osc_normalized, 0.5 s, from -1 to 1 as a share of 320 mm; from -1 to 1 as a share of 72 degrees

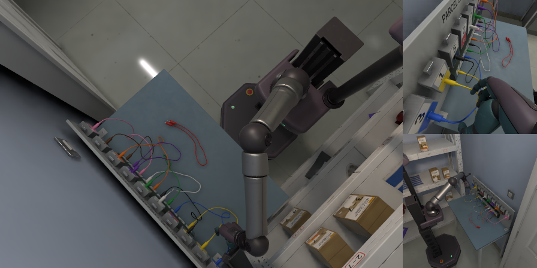R 665 271 223, 41 34 -85, -7 -91 -40, 43, tips 15 9 120, 15 89 123, 7 44 70, -10 41 62, -22 40 56. Base. Camera 570 37 1497, -10 -11 -99, -74 68 0

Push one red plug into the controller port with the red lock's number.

[-0.155, -0.400, -0.058, -0.091, 0.034, -0.177, 0.00, -0.007, -0.003, 0.001, 0.000, 0.009, 0.003, 0.000, 0.001, 0.004, 0.000, -0.002, 0.010, -0.001, -0.002, 0.005, 0.000, 0.000, 0.000]
